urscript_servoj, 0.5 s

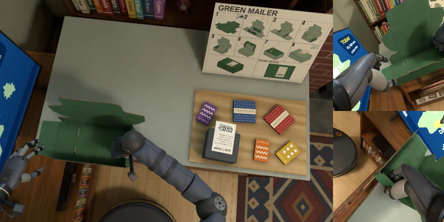R joints 58 11 -66 82 68 -84 -40, 496 26 191, 6 -29 -95, -17 94 -30, 8, tips 18 38 123, 21 62 125, 4 59 125, -12 56 120, -27 59 108. L joints -9 20 29 138 45 -83 7, 421 317 288, 27 -25 -93, -96 -5 -27, 73, tips 21 -25 124, 21 -104 125, 5 -122 120, -12 -107 122, -28 -103 103. Torso joints 652. Base. Camera 431 -127 1214, 24 3 -97, 11 -99 0
servoj([1.0118, 0.1994, -1.1531, 1.4277, 1.1897, -1.4742, -0.6916]) # right
rq_move(233) # right
set_thumb([0.018, 0.038, 0.123]) # right
set_index([0.021, 0.062, 0.125]) # right
set_middle([0.004, 0.059, 0.125]) # right
set_ring([-0.012, 0.056, 0.120]) # right
set_little([-0.027, 0.059, 0.108]) # right
servoj([-0.1503, 0.3492, 0.5129, 2.4140, 0.7894, -1.4425, 0.1150]) # left
rq_move(61) # left
set_thumb([0.021, -0.025, 0.124]) # left
set_index([0.021, -0.104, 0.125]) # left
set_middle([0.005, -0.122, 0.120]) # left
set_ring([-0.012, -0.107, 0.122]) # left
set_little([-0.028, -0.103, 0.103]) # left
set_torso([0.652])
set_base([0.000, 0.000, 0.0000])

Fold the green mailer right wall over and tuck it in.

servoj([1.0128, 0.1980, -1.1551, 1.4252, 1.1897, -1.4761, -0.6932]) # right
rq_move(185) # right
set_thumb([0.015, 0.027, 0.124]) # right
set_index([0.022, 0.068, 0.125]) # right
set_middle([0.004, 0.067, 0.126]) # right
set_ring([-0.012, 0.066, 0.121]) # right
set_little([-0.028, 0.069, 0.109]) # right
rq_move(60) # left
set_base([0.000, 0.000, -0.0002])
